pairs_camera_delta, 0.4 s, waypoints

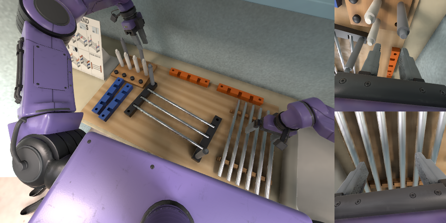R 402 96 567, 0 44 90, -94 -31 15, 94. L -126 -341 665, 26 54 80, 45 -80 39, 38. Base. Head 20 64. Camera 635, 0 -44 -90

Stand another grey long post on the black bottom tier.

R: position x=+0 y=+0 z=+0 | L: position x=-31 y=-26 z=+21 rotation rx=+1.0 ry=-2.2 rz=-1.1 | base forward=+0 left=+0 turn_left=+0.0
